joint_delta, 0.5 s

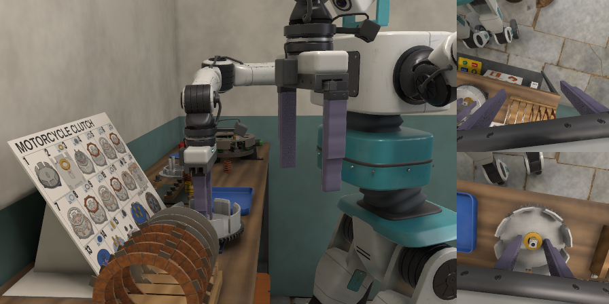R joints 91 4 -99 76 -86 82 -86, 469 35 868, -1 0 -100, 38 92 0, 52. L joints -22 120 32 112 118 -86 35, 383 350 1044, 0 0 -100, 0 100 0, 128. Torso joints 343. Base. Camera 657 900 1196, -27 -94 -20, -96 28 -2

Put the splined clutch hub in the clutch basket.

R549552532554534544525536 L500502501500501500501500 B500500500
